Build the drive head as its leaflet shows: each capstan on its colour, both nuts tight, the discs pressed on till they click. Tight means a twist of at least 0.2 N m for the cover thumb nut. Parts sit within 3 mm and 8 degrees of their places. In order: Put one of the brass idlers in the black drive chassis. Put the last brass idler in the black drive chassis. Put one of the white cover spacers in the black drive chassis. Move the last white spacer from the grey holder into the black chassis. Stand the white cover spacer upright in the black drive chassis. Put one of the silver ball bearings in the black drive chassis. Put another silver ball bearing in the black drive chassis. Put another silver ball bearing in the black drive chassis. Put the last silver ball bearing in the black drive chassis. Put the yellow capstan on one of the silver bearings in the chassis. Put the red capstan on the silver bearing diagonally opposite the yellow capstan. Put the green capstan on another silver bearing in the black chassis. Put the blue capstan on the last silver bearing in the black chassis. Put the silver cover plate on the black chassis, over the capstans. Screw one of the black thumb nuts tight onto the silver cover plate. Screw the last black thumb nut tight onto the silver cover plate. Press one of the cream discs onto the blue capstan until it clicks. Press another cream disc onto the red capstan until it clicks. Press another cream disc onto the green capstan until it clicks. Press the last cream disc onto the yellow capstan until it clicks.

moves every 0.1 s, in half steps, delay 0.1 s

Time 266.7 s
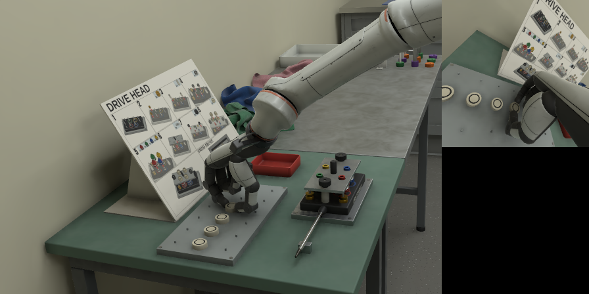C520 R493646542500600499430500571011t525542654i525587656m509562599r486558589l470556580e597534471

R515440502i503482491m500500496r500501496l500501497
R534428505500502500500m500500496r500501496l500500497
R555424508m500500496r499501496l500501497
R573426511m500500496r499501496l500501497
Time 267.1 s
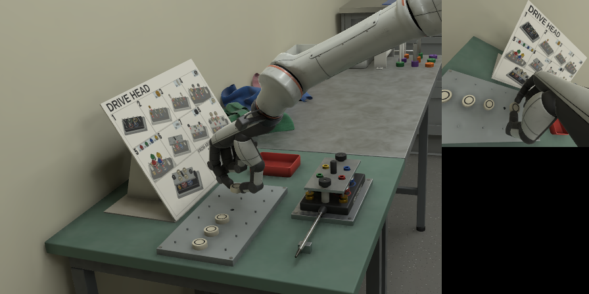C520 R498633543500600500430500571010t524543654i525587656m509562594r486558584l470557576e602532467

R584434513
R590452515m500501497r500502497l500501498
R592470515
R592488515500500496500
